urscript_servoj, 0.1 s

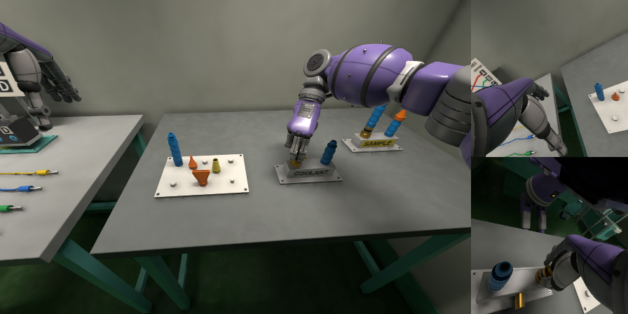R joints 132 50 -105 62 131 -104 -117, 512 -315 87, 0 0 -100, -67 75 0, 23, tips 15 28 125, 24 66 126, 7 65 126, -10 40 66. L joints 125 43 -57 100 66 -101 47, 577 184 262, 0 0 -100, -100 0 0, 96, tips 15 12 123, 21 -106 124, 4 -106 125, -13 -107 122. Torso joints 326. Camera 195 -26 397, 73 -23 -64, -30 -95 0
servoj([2.3095, 0.8644, -1.8347, 1.0843, 2.2921, -1.8177, -2.0494]) # right
rq_move(195) # right
set_thumb([0.015, 0.028, 0.125]) # right
set_index([0.024, 0.066, 0.126]) # right
set_middle([0.007, 0.065, 0.126]) # right
set_ring([-0.010, 0.040, 0.066]) # right
servoj([2.1811, 0.7546, -0.9916, 1.7408, 1.1582, -1.7585, 0.8180]) # left
rq_move(0) # left
set_thumb([0.015, 0.012, 0.123]) # left
set_index([0.021, -0.106, 0.124]) # left
set_middle([0.004, -0.106, 0.125]) # left
set_ring([-0.013, -0.107, 0.122]) # left
set_torso([0.326])

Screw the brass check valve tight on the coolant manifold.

servoj([2.3094, 0.8832, -1.8295, 1.0996, 2.3006, -1.7917, -2.0026]) # right
rq_move(239) # right
set_thumb([0.015, 0.030, 0.124]) # right
set_index([0.024, 0.059, 0.125]) # right
set_middle([0.007, 0.065, 0.125]) # right
